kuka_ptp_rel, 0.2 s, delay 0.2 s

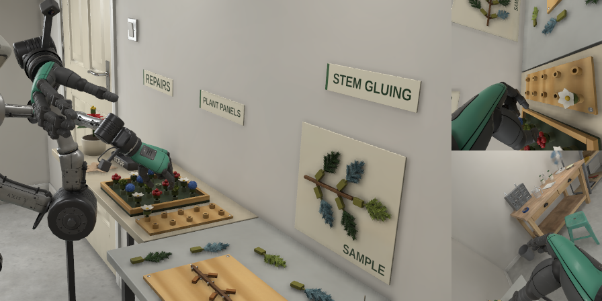R joints 71 6 5 135 -76 -113 67, 358 -451 1224, 73 -58 -35, -65 -75 -10, 96, tips 15 -12 123, 21 106 124, 4 106 125, -13 107 122, -28 104 102. L joints 90 31 -82 106 35 -83 30, 586 61 886, 29 45 -85, -84 55 0, 25, tips 15 -19 124, 15 -74 125, 6 -44 74, -10 -40 66, -22 -39 60. Torso joints 178. Base. Camera 271 -1342 1414, 32 90 -28, 94 -33 3

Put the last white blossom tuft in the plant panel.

R: PTP_REL {A1 -0.43, A2 -0.06, A3 0.00, A4 0.17, A5 0.03, A6 0.05, A7 0.18}
L: PTP_REL {A1 -0.74, A2 -2.67, A3 -2.23, A4 0.46, A5 -1.71, A6 -1.48, A7 3.39}
L: GRIP(25.6)
SET_torso({t1 1.3})
